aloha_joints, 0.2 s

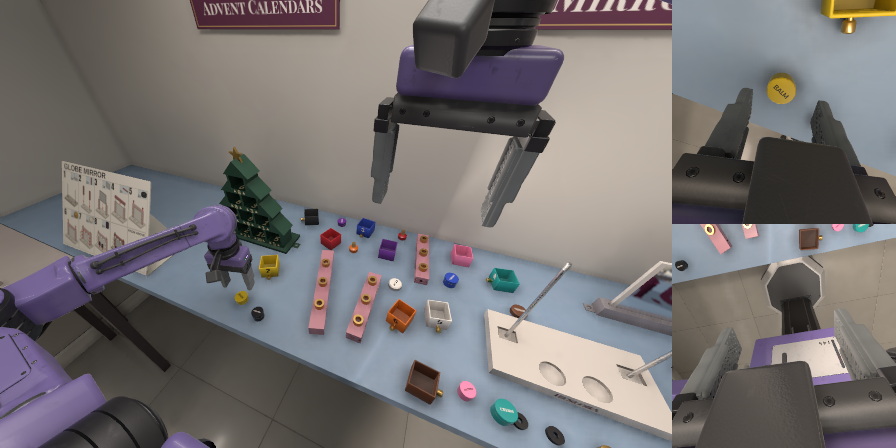R joints 150 6 80 67 92 143 -170, 358 23 1338, 0 0 -100, 0 -100 0, 94. L joints 151 90 25 111 -59 -105 70, 421 444 924, 0 1 -100, 26 -97 -1, 60. Torso joints 742. Base. Camera 129 34 1470, 72 30 -62, 38 -93 0
[2.632, 1.567, 0.440, 1.945, -1.031, -1.828, 1.217, 0.64, 2.626, 0.113, 1.391, 1.169, 1.601, 2.489, -2.969, 1.00, 0.742, 0.000, 0.000, 0.000]

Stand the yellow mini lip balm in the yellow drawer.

[2.631, 1.628, 0.443, 1.961, -1.060, -1.849, 1.214, 0.64, 2.625, 0.114, 1.391, 1.169, 1.600, 2.488, -2.969, 1.00, 0.742, 0.000, 0.000, 0.000]
